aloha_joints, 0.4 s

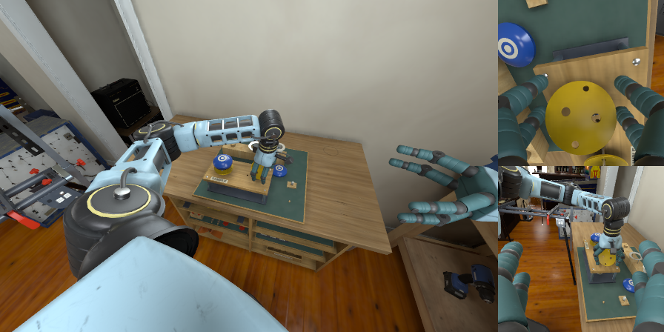R joints 46 25 -20 93 119 -90 33, 445 -43 370, -30 94 -16, 95 32 8, 112, tips 19 -66 131, 19 66 131, -19 66 131, -19 -66 131. L joints 61 59 -64 108 -110 96 -124, 472 286 132, 7 9 -99, -97 -22 -9, 65, tips 19 41 131, 19 -41 132, -19 -45 131, -19 45 131. Torso joints 791. Camera 115 53 611, 52 45 -73, 65 -76 0
[1.064, 1.035, -1.110, 1.880, -1.918, 1.672, -2.156, 0.58, 0.019, 0.041, 0.131, 0.019, -0.041, 0.132, -0.019, -0.045, 0.131, -0.019, 0.045, 0.131, 0.795, 0.430, -0.351, 1.629, 2.076, -1.573, 0.581, 1.00, 0.019, -0.066, 0.131, 0.019, 0.066, 0.131, -0.019, 0.066, 0.131, -0.019, -0.066, 0.131, 0.791]

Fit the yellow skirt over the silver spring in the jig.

[1.080, 1.039, -1.099, 1.886, -1.902, 1.694, -2.157, 0.59, 0.019, 0.041, 0.131, 0.019, -0.041, 0.132, -0.019, -0.034, 0.131, -0.019, 0.035, 0.131, 0.794, 0.431, -0.351, 1.629, 2.076, -1.573, 0.581, 1.00, 0.019, -0.066, 0.131, 0.019, 0.066, 0.131, -0.019, 0.066, 0.131, -0.019, -0.066, 0.131, 0.791]
